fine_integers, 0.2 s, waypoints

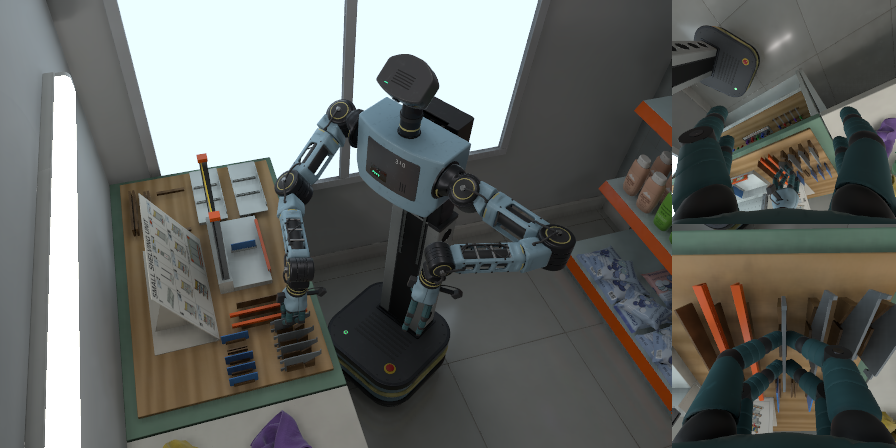R 545 9 85, 14 -7 -99, 50 87 1, 0, tips 18 -7 130, 19 6 130, -19 6 131, -19 -7 131. L 358 313 248, 7 -12 -99, 87 49 0, 112, tips 19 66 131, 19 -66 131, -19 -66 131, -19 66 131. Base. Camera 1224 806 1611, -50 -46 -73, -69 72 2
54527,896,8532,7673,28868,-529,0,1840,-658,12976,1857,637,13008,-1857,635,13104,-1857,-660,13067,35753,31299,24752,15250,26067,-1045,11170,1878,6616,13135,1857,-6640,13101,-1857,-6608,13130,-1857,6570,13132,0,0,0

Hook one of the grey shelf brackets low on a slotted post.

54457,928,11162,7666,28866,-529,0,1840,1112,12000,1857,-2022,11242,-1857,-2313,11121,-1857,2285,11044,35741,31270,24764,15250,26064,-1025,11170,1873,6613,13137,1857,-6561,13134,-1857,-6597,13164,-1857,6604,13144,-2,0,-4
